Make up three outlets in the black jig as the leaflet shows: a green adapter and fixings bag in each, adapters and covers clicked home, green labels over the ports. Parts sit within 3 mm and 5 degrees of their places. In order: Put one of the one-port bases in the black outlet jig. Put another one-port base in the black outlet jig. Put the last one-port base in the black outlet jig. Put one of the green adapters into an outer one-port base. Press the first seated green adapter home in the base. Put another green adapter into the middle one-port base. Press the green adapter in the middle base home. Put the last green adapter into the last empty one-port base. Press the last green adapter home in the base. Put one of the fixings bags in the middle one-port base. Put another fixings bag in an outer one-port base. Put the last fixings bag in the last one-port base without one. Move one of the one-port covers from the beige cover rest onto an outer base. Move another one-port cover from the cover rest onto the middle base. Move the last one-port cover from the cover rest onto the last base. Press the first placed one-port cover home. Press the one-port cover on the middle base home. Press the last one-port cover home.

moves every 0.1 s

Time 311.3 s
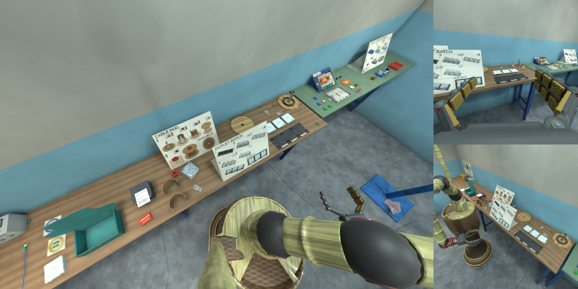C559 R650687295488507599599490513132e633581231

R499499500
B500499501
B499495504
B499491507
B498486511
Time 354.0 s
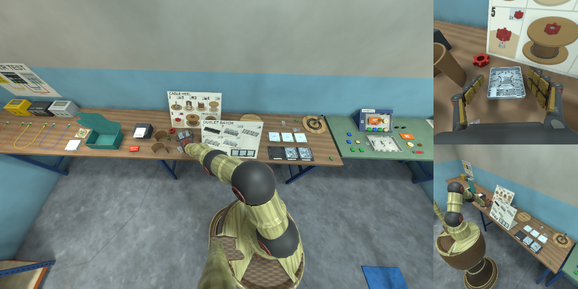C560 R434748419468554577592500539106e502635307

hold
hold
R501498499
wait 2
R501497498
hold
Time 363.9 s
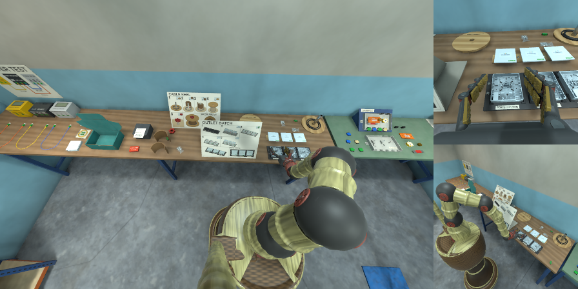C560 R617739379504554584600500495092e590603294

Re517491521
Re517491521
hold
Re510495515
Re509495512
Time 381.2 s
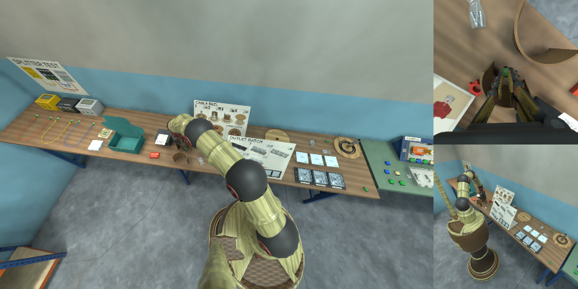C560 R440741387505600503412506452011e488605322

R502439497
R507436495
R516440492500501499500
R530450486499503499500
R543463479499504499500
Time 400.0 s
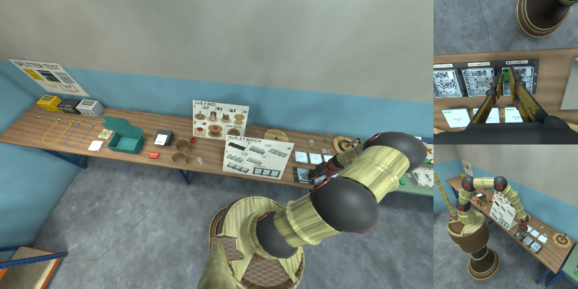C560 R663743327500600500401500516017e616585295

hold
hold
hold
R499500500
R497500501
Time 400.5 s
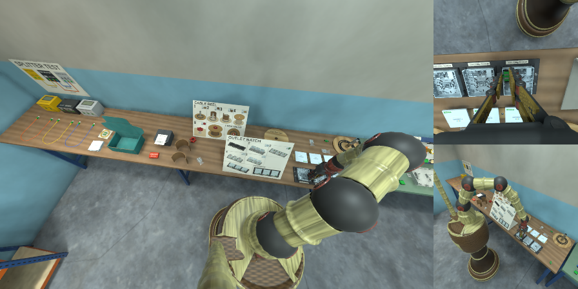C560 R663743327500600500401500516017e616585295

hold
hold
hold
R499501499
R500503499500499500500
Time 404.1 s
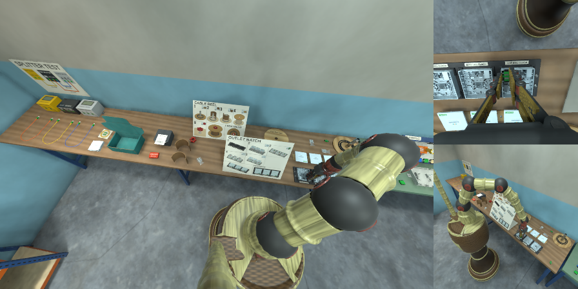C560 R663746327500600500401500515017e617588296

hold
hold
R499499499500500500510
R499499499500500500507
hold
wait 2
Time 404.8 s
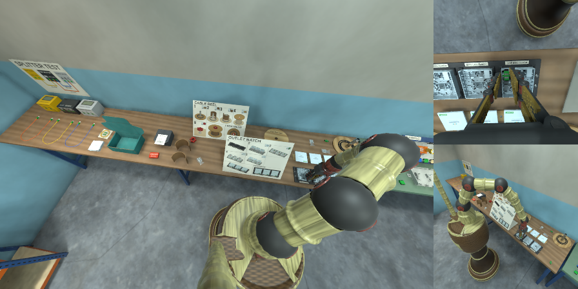C560 R663746327500600499401500515024e617588296

hold
R501496501504500499500
R506492505510500498500
R510491507513500498500
R511496507514500498500
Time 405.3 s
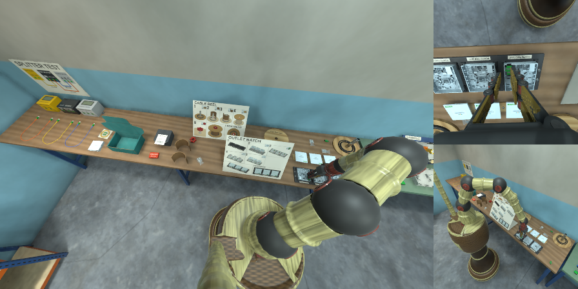C560 R666744330502599513401500515024e617586292

R509502505511500498500
R503507501
R500506500
hold
hold
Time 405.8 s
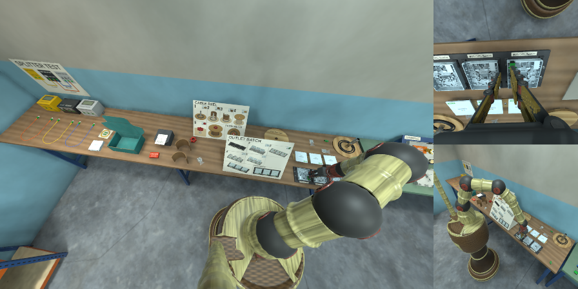C560 R668746331503598519401499516024e619589290

R500498500501500499518
R499489500
R499479500
R498471499
R498473499
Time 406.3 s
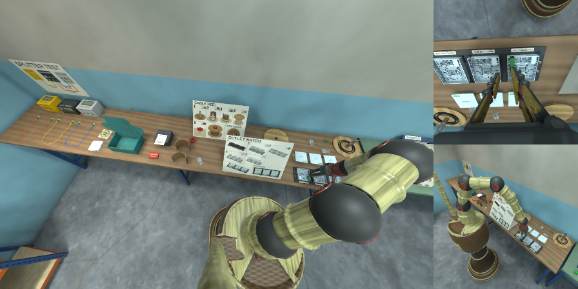C560 R667737331504598520401500516032e615583287

R498480499
R500490499
R500497499
hold
hold
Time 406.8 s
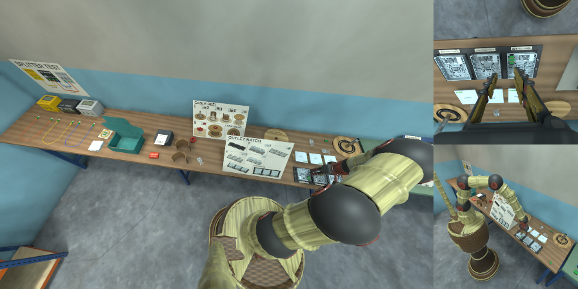C560 R668734331503598520401500516042e614580286

hold
B500497501
B499493502
B497487503
B496482505
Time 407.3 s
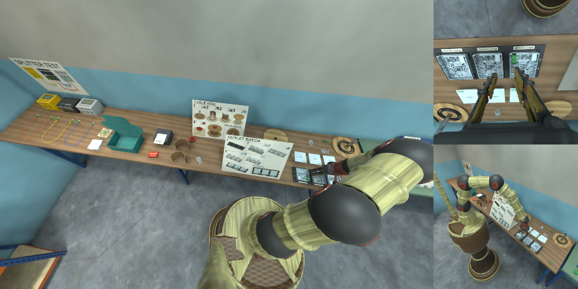C560 R669734331504598520401500516042e614580286

B495477507
B494472508
B493467509
B493463510
B492459511
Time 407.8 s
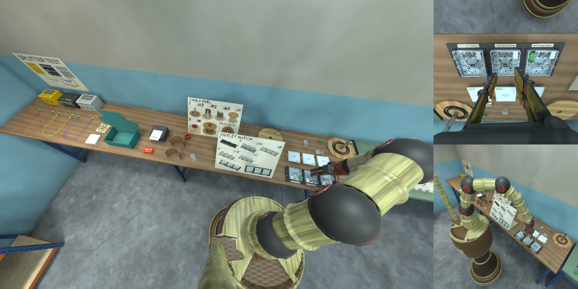C560 R668734331503598520401500516042e613580287

B491456511
B491454512
B491452513
B490450514
B490449514
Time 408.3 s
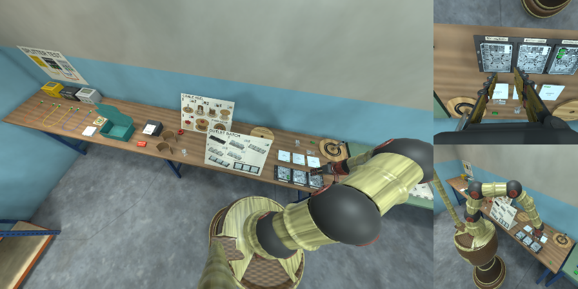C560 R668734331503598520401500516042e611580287

B490449513
B490449513
B490450514
B491452513
B491454512
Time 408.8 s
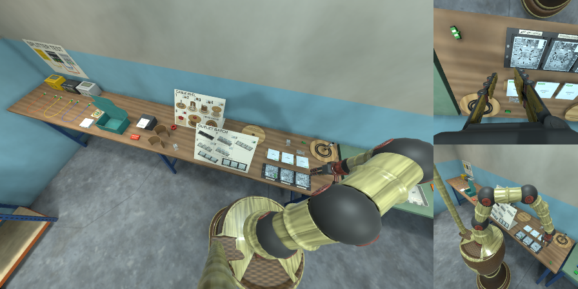C560 R667734331503598520401500516042e611580287

B491456512
B492459511
B493463510
B494468509
B494472508
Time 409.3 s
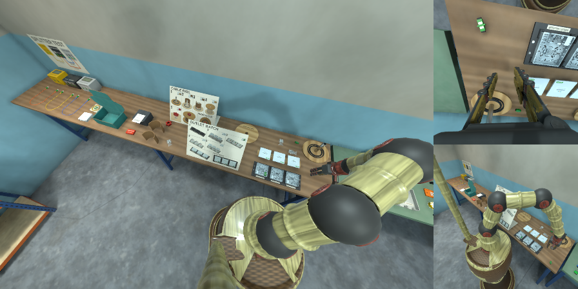C560 R667734331503598520401500516042e611580287

B495477506
B497482505
B498487503
B498492502
hold
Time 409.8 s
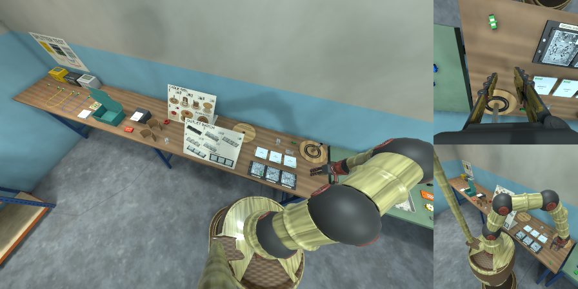C560 R667734331503598520401500515042e612580287

hold
hold
hold
hold
R499488512499494500500
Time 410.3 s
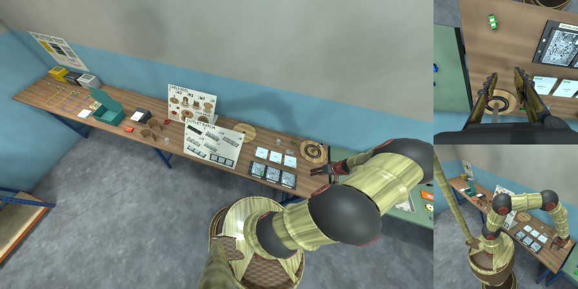C560 R668734331503598520401500515042e614580287

R497477527498487500500
R495475544497479500500
R493481555495473500500
R495486562495470499500
R496488563496470499500
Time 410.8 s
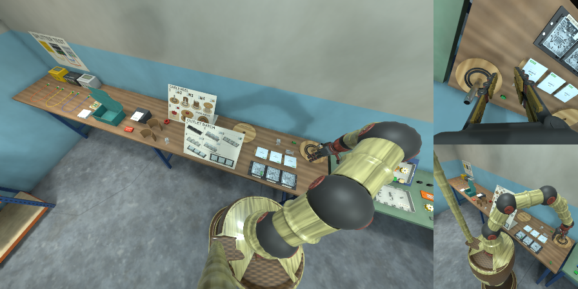C560 R666724359496599512405500470042e611580299

R495490561496470499500
R494491561496470498500
R494493561497470497500
R494495561498470496500
R495499557498472496500
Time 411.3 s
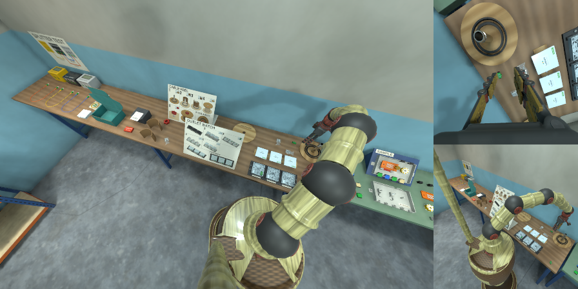C560 R664721392497600502436499423042e609594319

R495504550499476496500
R497509535500483497500
R498511520500489498500
R499507507501495499500
R498501501
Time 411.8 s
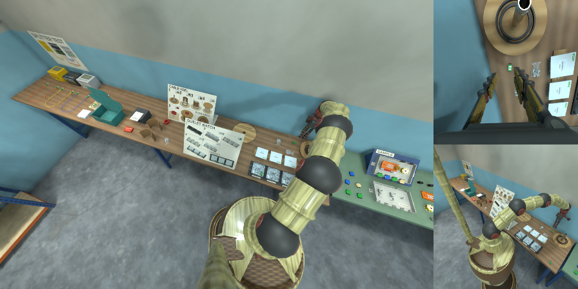C560 R663727405500600499456499410042e608608329

hold
hold
R496508497500502500500
R494518495500504500500
R492528494500505500500
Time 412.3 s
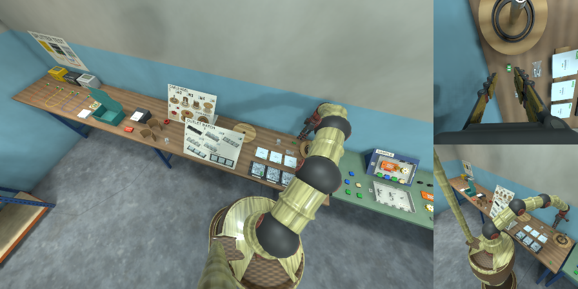C560 R662732404500600499452499412042e608610330

R492532494501504499500
R493535495501503499500
R496533496
R498527498500501500500
R499520498
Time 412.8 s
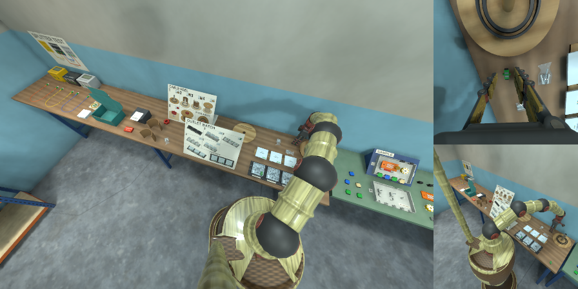C560 R660750403500600499449499414042e608620331

R499512499
R499507499
hold
R498502498
hold
hold
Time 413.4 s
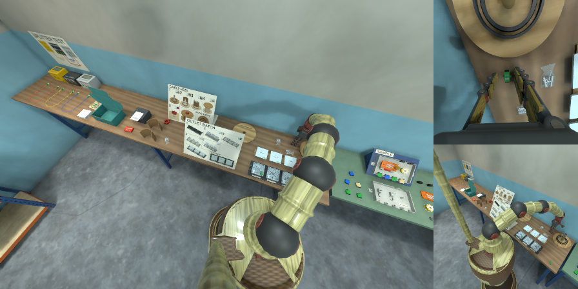C560 R660752403500600500449500414042e609624332

R498498498501500500490
R498495498501500500490
R498494498500500500469
hold
hold
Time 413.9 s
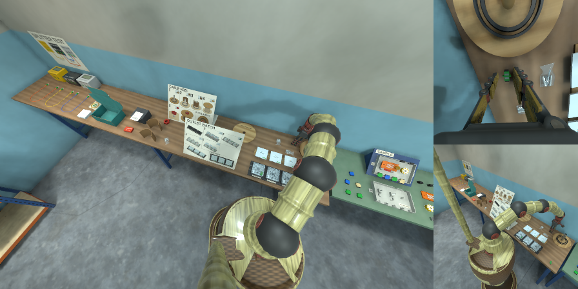C560 R659751403500600500449500414037e608622331

hold
hold
hold
hold
R499498499500500499493
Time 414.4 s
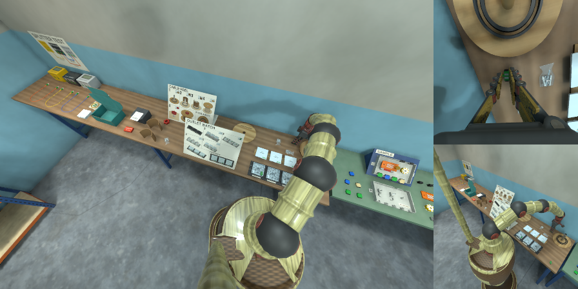C560 R659751403500600500449500414017e608622332

hold
R498496498
R496487494500502500500
R492477488501505500500
R483474475501512500500
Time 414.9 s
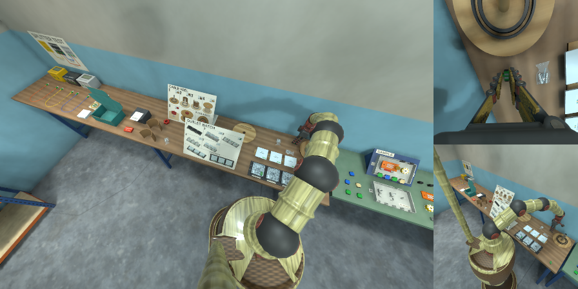C560 R658747400501600501446501416017e607615329

R473479462500519501500
R467484454499523501500
R465487450499526501500
R463491447499527501500
R463493447499527501500
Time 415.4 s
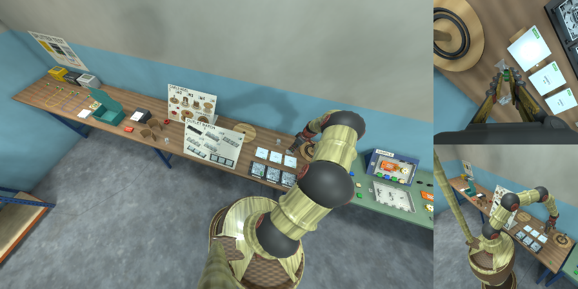C560 R642739377501600501416502446017e600591319

R462494447499527501500
R462494447499528501500e484477479
R462495446499528501500e484480478
R463496446499527501500e485483478
R463499447499527501500
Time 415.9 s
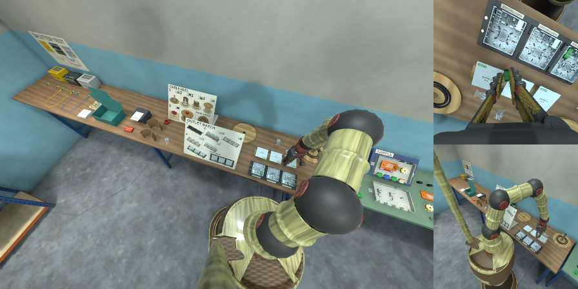C560 R622737349501600501400501495017e591577306

R463502448499527501500
R467505454499524501500
R473509462500519501500
R483512475500512501500
R492513488499506500500
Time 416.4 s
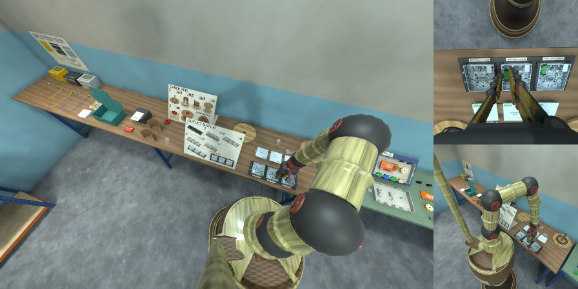C560 R607741328500600501406500533017e587573300

R498509497499502500500
hold
hold
hold
hold
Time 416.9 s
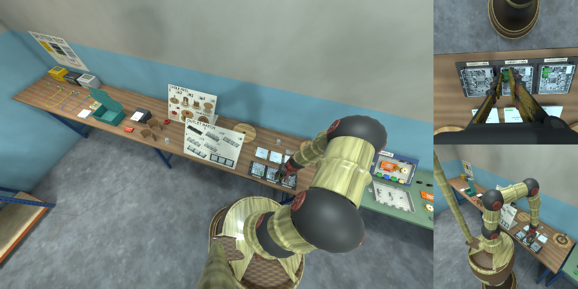C560 R607744327500600500406500535017e587575300

hold
R500500500500499500500
R500501500500498500500
R500502499
R500503499
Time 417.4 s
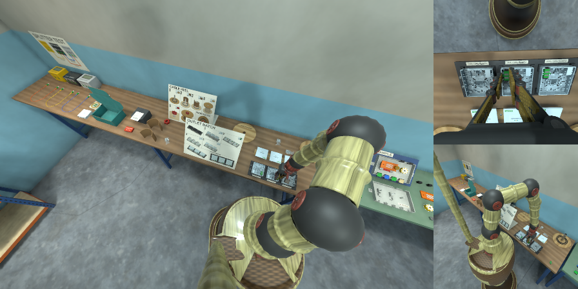C560 R607745327500600500406500533017e587576301

hold
hold
R499499499
R499497499
hold
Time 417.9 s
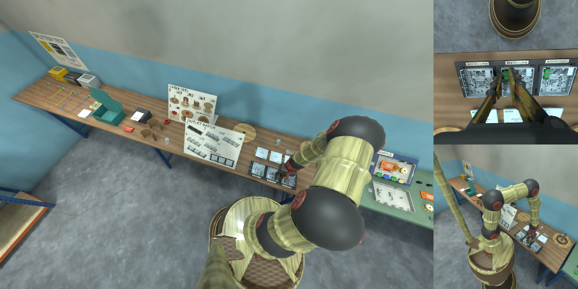C560 R607745327500600500406500533017e588576301

R500498500
R500500500
R500501499
hold
R499499499
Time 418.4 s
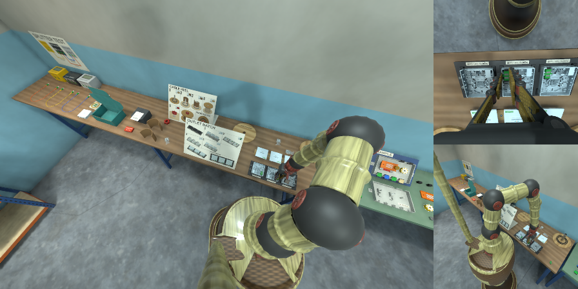C560 R607746327500600500406500533017e588577301

hold
hold
R499498499
R499497499
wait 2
R499501499
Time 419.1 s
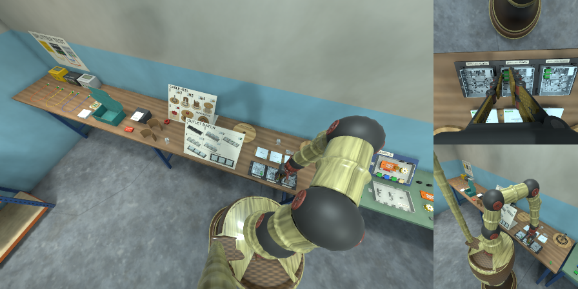C560 R607745327500600500406500533017e588576301

R499502499
R499502499
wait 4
R499499498500500500510
R499499498500500500507
hold
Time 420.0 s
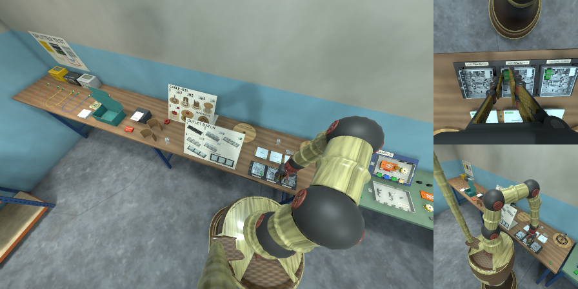C560 R607746327500600500406500533017e588577302

R499499499
hold
R499499499
R502496501504500499500
R507492504510500497500
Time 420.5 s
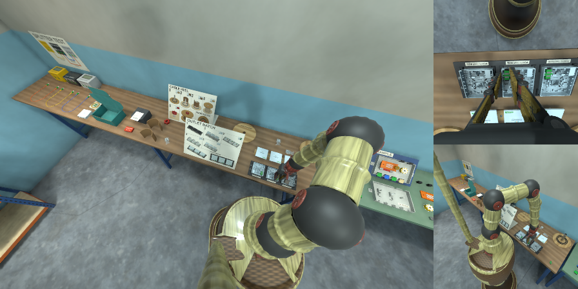C560 R607746327500600500406500533023e588577301

R511491504513500496500
R511495503512500495500
R508501503510500496500
R504506502e491517484
R501508501e502510501
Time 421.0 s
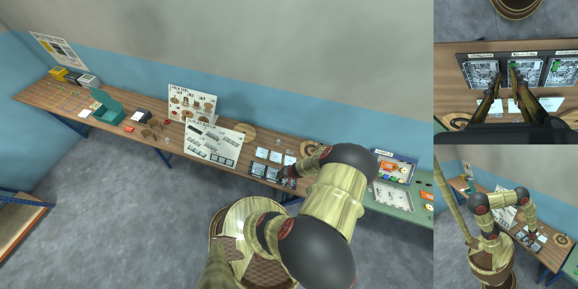C560 R612745331506598519406500533024e581582286

R500507501e503506505
Re501506502
R501505500501500499500
hold
hold
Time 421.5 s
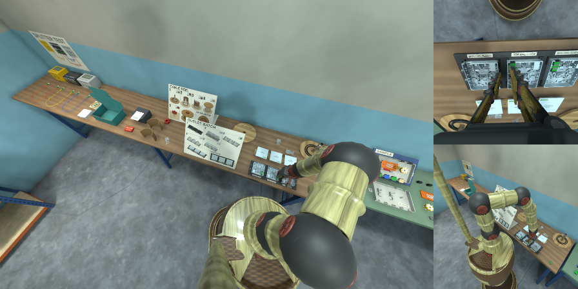C560 R613745331505598519406498533024e582582286

R503496499500499498518
R507486497500496498500
R521478492499485499500
R536475483497474500500
R546478478496468500500
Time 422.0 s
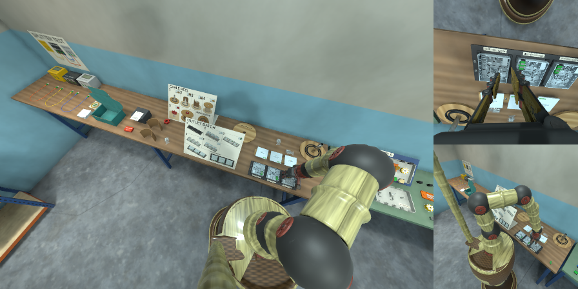C560 R621738327502598518401500512032e584578280

R550482477495466499500
R552485477494464498500
R552487477494464498500
R552487477494464497500
R551487476495464496500
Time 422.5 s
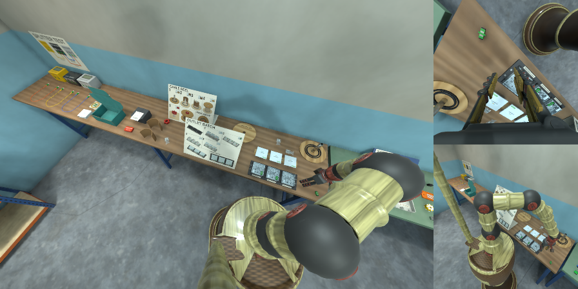C560 R645731317495599510411500455042e596579276

R551487476495464495500
R550488477495464495500
R546490479496467495500
R539492482497473496500
R523494489498484497500
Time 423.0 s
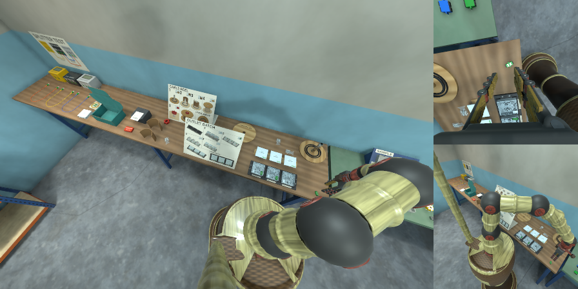C560 R673726305498600501459500409042e606582274

hold
hold
hold
R498502498500514500500
R497507497500529500500
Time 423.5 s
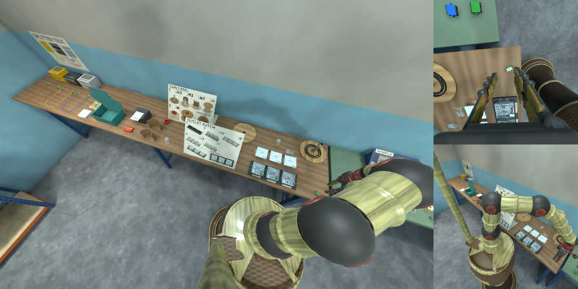C560 R675726304500600500457500410042e607582274

R495511497500538499500
R494513497500542499500
R493516497501543500500
R494520497501543500500
R495527497500541500500
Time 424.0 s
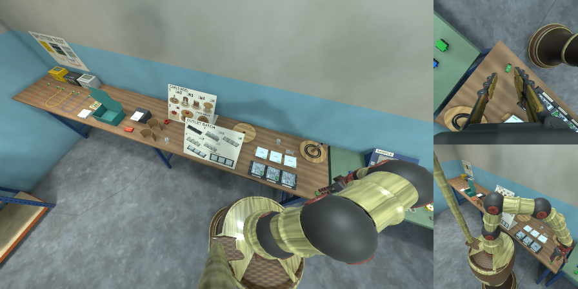C560 R672735303500600500406500465042e609586275

R495533497500536499500
R496533498500523499500
R497528499500511500500e515519507
R499518499e512514506
R499511499e507509503
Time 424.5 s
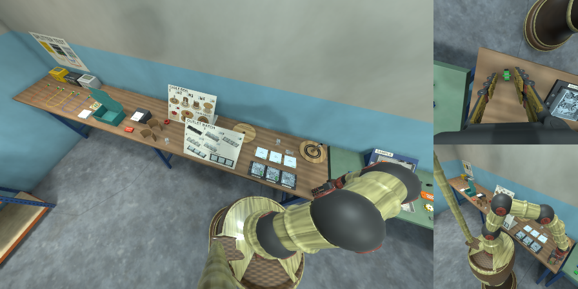C560 R671752302500600499400500502042e615597278

hold
R498501498
hold
hold
R497497498500499499469
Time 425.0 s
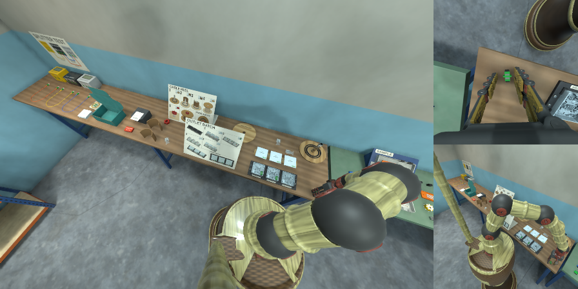C560 R671752303500600500400500502042e616597278

R497494497500498499500
R498494498
hold
hold
hold
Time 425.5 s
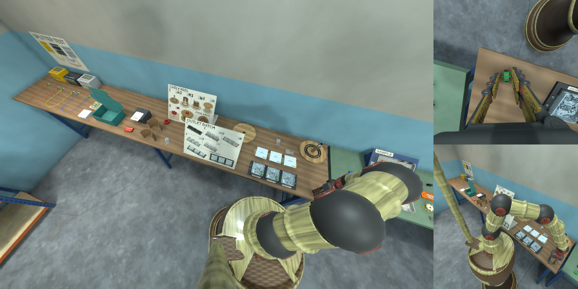C560 R670751302501600500400501500029e615596278

hold
hold
hold
R499498499500500500493
hold
R499496499
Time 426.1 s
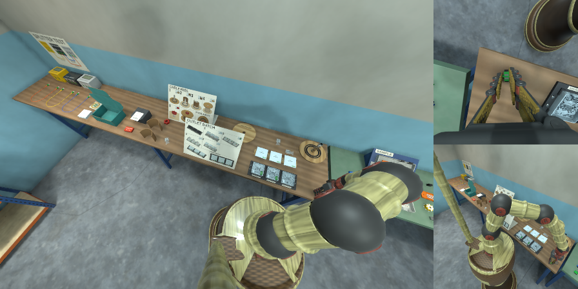C560 R670751302500600500400500500017e615596278

R497487500
R492477502500502500500
R477472508500506500500
R460473515500510500500
R450479520500512500500
